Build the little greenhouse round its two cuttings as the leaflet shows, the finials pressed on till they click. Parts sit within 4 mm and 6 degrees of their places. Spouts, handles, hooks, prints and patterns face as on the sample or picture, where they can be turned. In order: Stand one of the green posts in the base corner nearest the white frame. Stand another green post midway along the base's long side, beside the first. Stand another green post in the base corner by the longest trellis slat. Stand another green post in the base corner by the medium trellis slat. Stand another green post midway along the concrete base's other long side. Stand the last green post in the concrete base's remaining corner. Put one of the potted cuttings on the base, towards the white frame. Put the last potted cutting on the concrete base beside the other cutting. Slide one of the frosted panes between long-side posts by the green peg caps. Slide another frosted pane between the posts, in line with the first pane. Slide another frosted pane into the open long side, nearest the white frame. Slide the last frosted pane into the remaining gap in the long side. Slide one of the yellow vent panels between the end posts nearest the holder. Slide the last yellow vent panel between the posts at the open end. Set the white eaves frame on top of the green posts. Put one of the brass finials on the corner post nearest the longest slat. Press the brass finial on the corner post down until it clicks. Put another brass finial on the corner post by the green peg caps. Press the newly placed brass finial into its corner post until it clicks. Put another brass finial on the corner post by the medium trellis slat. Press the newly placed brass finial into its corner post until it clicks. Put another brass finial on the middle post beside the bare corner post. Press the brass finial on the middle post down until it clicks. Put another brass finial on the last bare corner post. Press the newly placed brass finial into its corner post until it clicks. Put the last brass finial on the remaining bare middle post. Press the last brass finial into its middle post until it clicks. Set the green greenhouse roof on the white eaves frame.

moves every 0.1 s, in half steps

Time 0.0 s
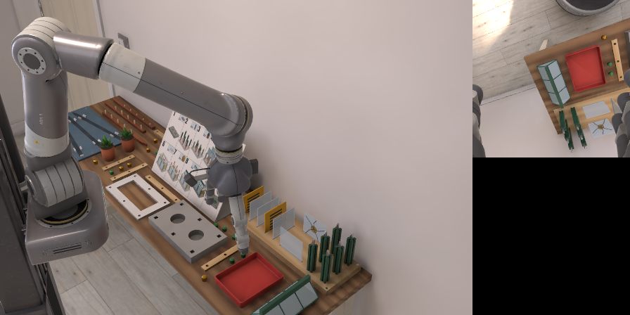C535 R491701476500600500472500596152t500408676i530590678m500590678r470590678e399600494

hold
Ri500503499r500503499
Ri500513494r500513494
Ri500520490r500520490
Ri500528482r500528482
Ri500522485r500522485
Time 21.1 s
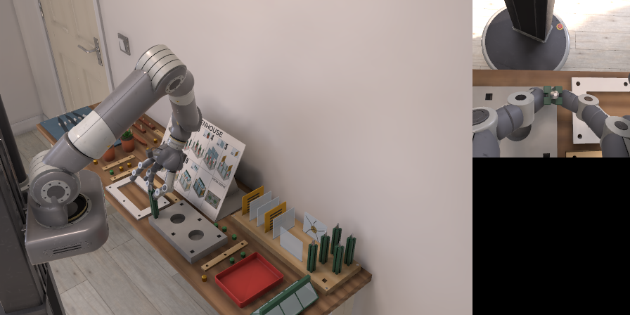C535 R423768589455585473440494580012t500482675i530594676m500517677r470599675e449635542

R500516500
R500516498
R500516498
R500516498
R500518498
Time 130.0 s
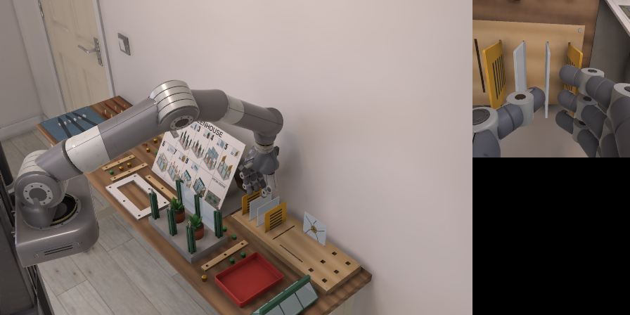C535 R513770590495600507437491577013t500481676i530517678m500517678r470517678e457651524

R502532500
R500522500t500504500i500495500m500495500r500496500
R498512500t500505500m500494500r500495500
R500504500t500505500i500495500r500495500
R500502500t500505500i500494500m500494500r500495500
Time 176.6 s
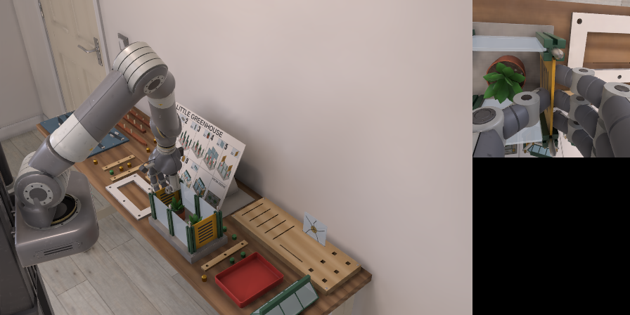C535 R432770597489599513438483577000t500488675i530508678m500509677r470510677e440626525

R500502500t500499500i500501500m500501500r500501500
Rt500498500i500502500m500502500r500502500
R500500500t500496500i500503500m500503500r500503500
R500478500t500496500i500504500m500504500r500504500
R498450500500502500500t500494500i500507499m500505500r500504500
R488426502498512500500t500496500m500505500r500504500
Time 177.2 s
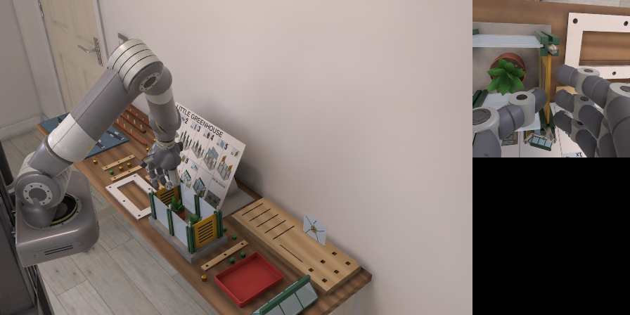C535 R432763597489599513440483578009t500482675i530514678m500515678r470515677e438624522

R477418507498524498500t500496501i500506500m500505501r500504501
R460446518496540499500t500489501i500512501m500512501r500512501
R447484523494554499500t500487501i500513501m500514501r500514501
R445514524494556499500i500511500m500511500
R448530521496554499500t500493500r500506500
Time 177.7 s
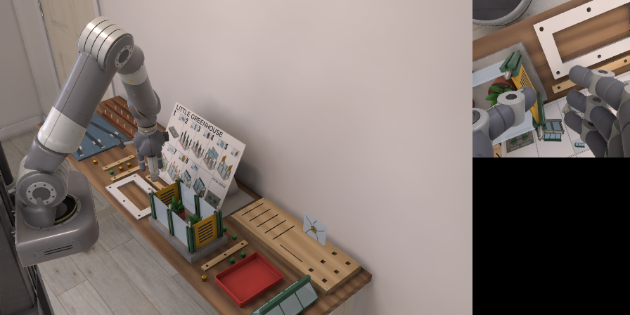C535 R421755602496599512473488596034t500471676i530528678m500528679r470528678e421612528

R450536519496552499500
R450538521494552499500
R450542521494552499500
R448544521496554501500
R446544521496556501500
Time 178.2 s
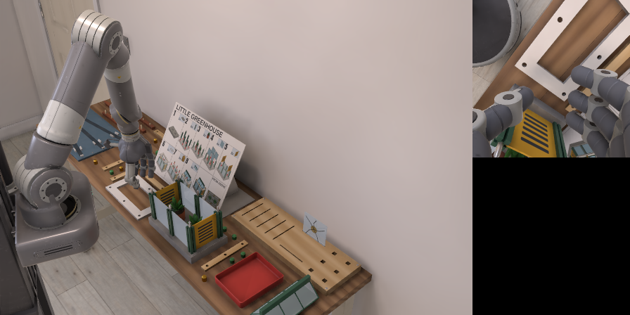C535 R406768608501600506529494596039t500467676i530530678m500530678r470530678e411615549

R444546522494558501500
R441550524494560503500e466532573
R443552524494560503500e467536569
R448550521496556503500
R463544513498538502500
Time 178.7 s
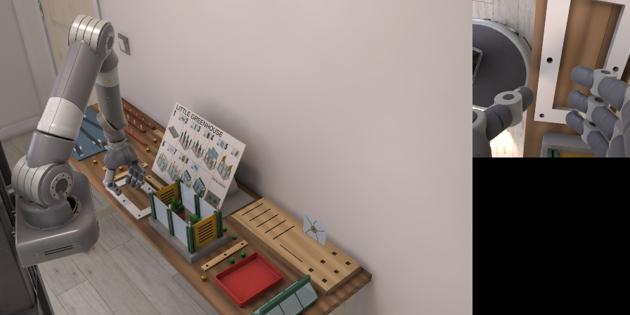C535 R391782614501600500574499567039t500467676i530530678m500530678r470530678e401624569

R483534506500520502500
R496518503
hold
hold
hold
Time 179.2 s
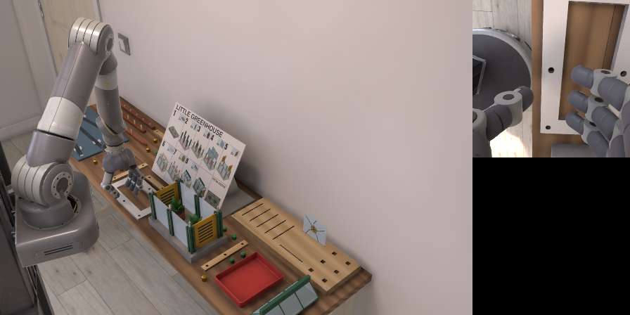C535 R390785615500600500578500563039t500467676i530530678m500530678r470530678e399627573

R500518500
R500536500
R500544500
R500542500
R500534500
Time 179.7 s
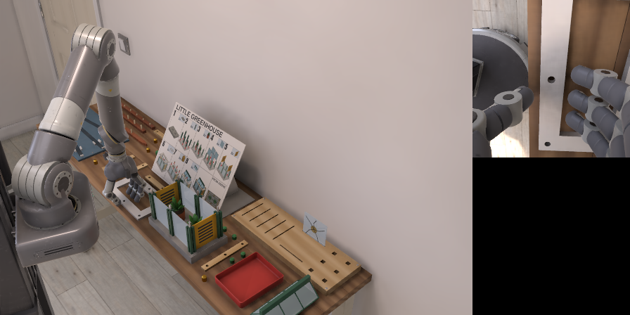C535 R390795615500600500577500563039t500467676i530530678m500530678r470530678e398633580

R502524500t500504500i500496500m500495500r500495500
R500514500t500505500i500495500m500494500r500494500
Rt500505500
R500502498t500505500i500495500m500494500r500494500
Rt500505500i500495500m500494500r500494500
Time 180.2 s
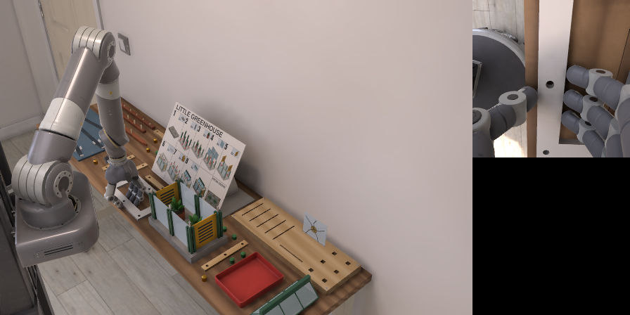C535 R390798615500600500577500563029t500472676i530525678m500524678r470524678e398636582

Rt500505500i500495500m500498500r500494500
Rt500500499i500495500r500500499
Rt500508497i500497499m500495498r500495498
R500500500t500522491i500490496m500487495r500488495
Rt500535484i500484494m500481493r500481494
Rt500536482i500482493m500480493r500480493
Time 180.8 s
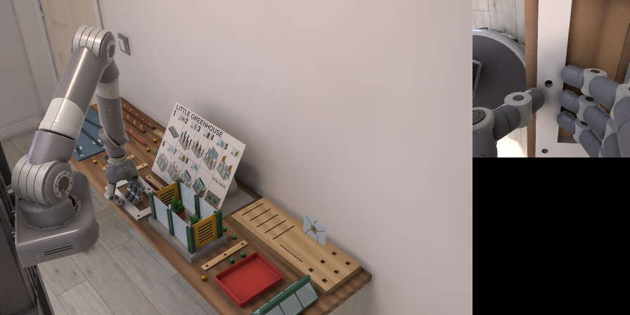C535 R390797615500600501577500563009t500483673i530516676m500516676r470516676e398635582

R500500498t500527487i500486495m500484494r500484494
R500480498
R500450498t500525487i500489496m500487495r500487495
R502420500i500488495m500486494
R500402500t500525486i500487495m500485494r500485494
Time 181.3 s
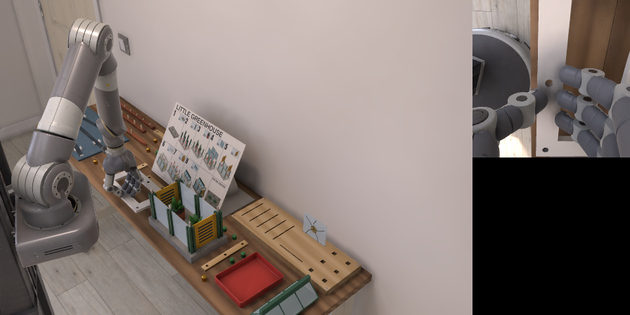C535 R390784615500600501577500563009t500484673i530517676m500516677r470516677e399628575

R500394500
R504394497
R512398486e503444419
R523404477e501448415
R543422460e497454416
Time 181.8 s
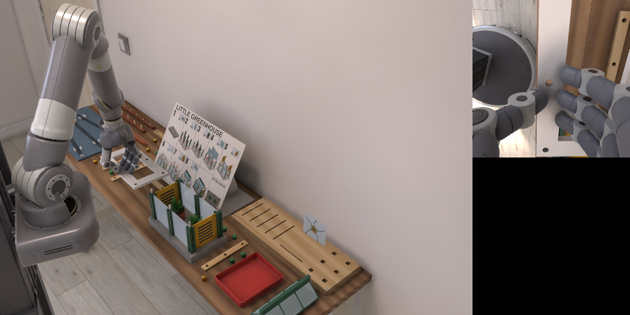C535 R394757611500600501577499563009t500484672i530517677m500516677r470516677e399611552

R557442444500500498500e493462420
R568466434
R573486430
R575498427500500500500
R575502427502500498500
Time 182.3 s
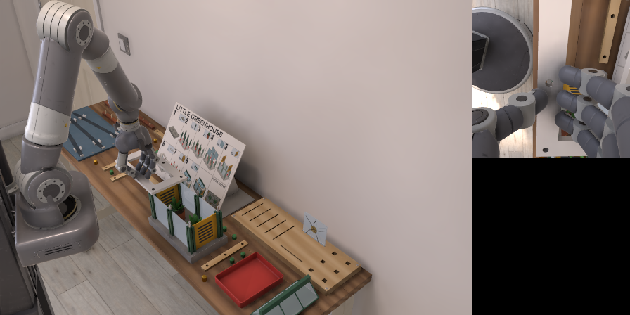C535 R413751592501600502577498564009t500484672i530517677m500516677r470516677e398603534

R575502427
R575502425
R575502425500502498500
R573500430
R570500432502500498500
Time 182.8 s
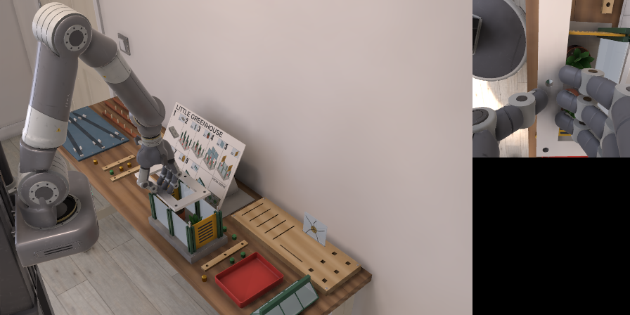C535 R433751572502600503578496563009t500484672i530517677m500516677r470516677e400601523

R560504439
R541514458500500498500
R521524479
R507518493
R502504500500500498500
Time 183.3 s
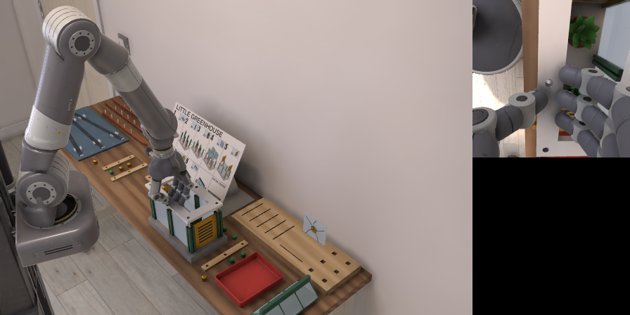C535 R441755564503600503577496563009t500484672i530517677m500516677r470516677e405603521

hold
hold
hold
R502504502502500498500
R502506502
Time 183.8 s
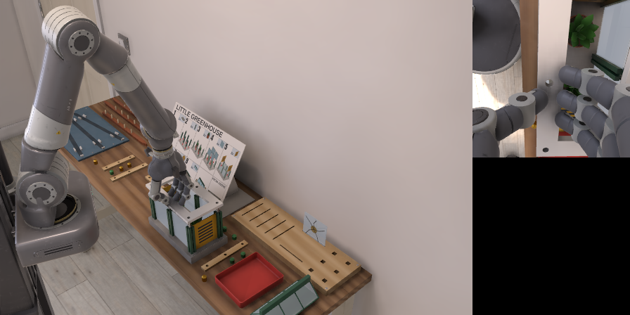C535 R442756564504600504577495563009t500484672i530517677m500516677r470516677e405603521

R500508502
R500510500
R500512500
R500510500
R500510500
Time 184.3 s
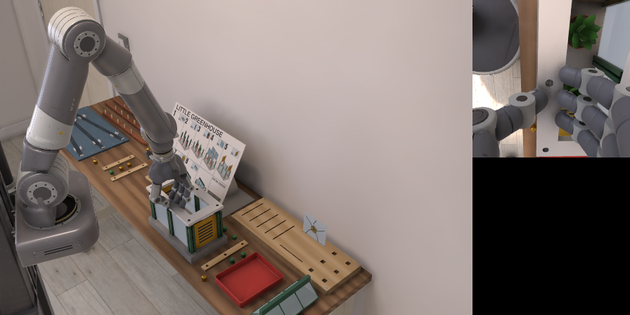C535 R442759564504600504577494563009t500484672i530517677m500516677r470516677e407604523

R500510500
R500510500
R500510500
R500510500
R500510500
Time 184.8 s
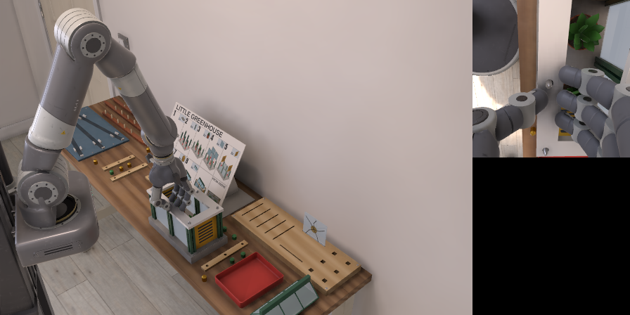C535 R442762564504600504577494563009t500484672i530517677m500516677r470516677e410605524

R500508500
hold
R500500500
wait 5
Rt500524487i500488495m500486494r500486494
R500502500t500512494i500495497m500494497r500494497
Rt500495501i500506500m500505500r500505500
R500498500t500486503i500511501m500511501r500511501
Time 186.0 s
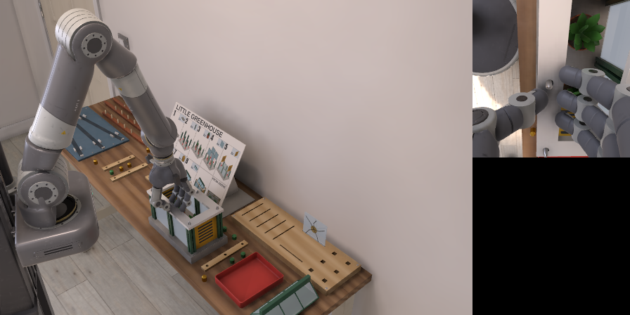C535 R442762564504600504577494563009t500484672i530517676m500517676r470517677e411606525

R500482500t500484504i500512502m500512502r500512502
R500466500t500484504i500508502m500508501
R500464498t500493502i500503501r500503501
R500474498t500499500
R500486500
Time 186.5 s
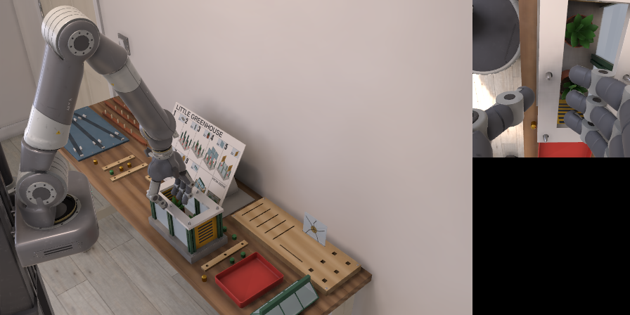C535 R442756564504600504577494563036t500469676i530528678m500528678r470528678e404603521

hold
hold
hold
Rt500497501i500504501m500503501r500505501
Rt500482506i500520504m500518505r500522503
Rt500460506i500554501m500540505r500555502
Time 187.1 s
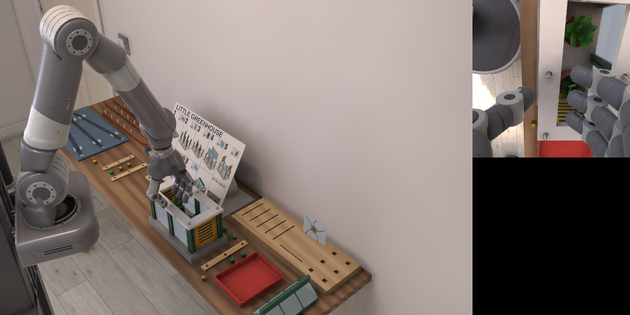C535 R442755564504600504577494563042t500466677i530533680m500532679r470533680e404602521

Rt500445500i500582485m500550501r500582485
Ri500568481m500546496r500574476
Rr500545477
Rt500484495i500516489m500513496r500519486
Ri500512491m500504498r500507494
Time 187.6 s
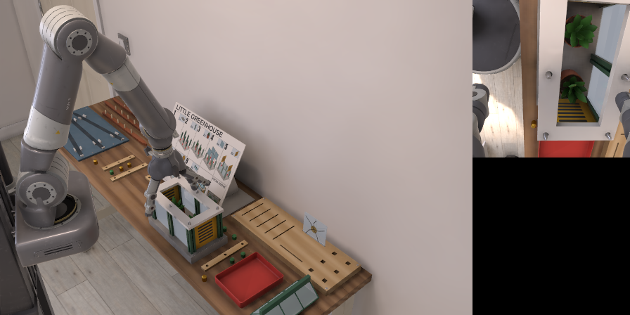C535 R442755564504600504577494563152t500413678i530615664m500589679r470622660e404602521

Rt500494498i500509493
R500492500t500506499i500506495m500493500
R500476502t500511500m500488500
R494464513500502500500t500511500m500489500
R480462531500506500500t500509499m500490499
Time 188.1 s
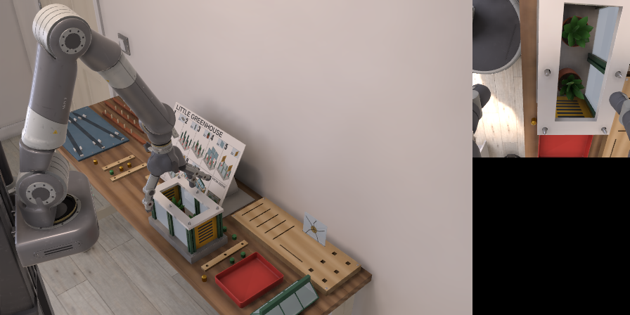C535 R441750565504600504578494563138t500418677i530622659m500579679r470624657e400601519

R468478547500510500500t500508499m500489499
R463502555500512500500t500507499m500489499
R462518560500510500500t500507500m500488500
R462524562500510500500t500507500m500487500
R462524562502512500500t500507500m500487501
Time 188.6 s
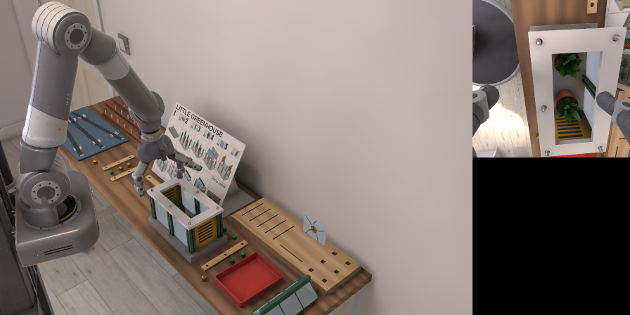C535 R432750580505600503584494554111t500428676i530622660m500562678r470624657e399602527

R460522562502512500500t500508500m500487500
R460522560502512500500t500509500m500488500
R460524560502510500500t500509500m500488500
R462522562502510500500t500510500m500488500
R462522562500512500500t500510500m500488500
